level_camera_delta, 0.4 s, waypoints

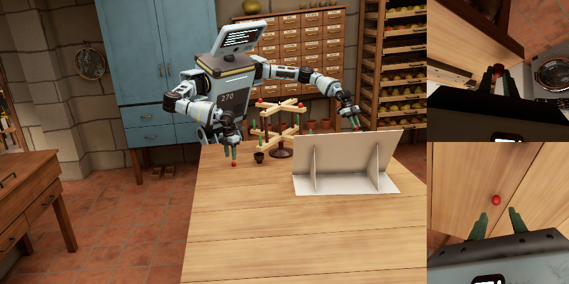R 15 704 1574, -1 100 -1, 60 0 -80, 46. L 795 724 1879, 22 82 -53, 92 0 38, 23. Base. Camera 1567, -4 36 93, 99 11 0

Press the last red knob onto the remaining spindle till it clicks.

R504505503500500500500 L500500500500500500477 B500500500
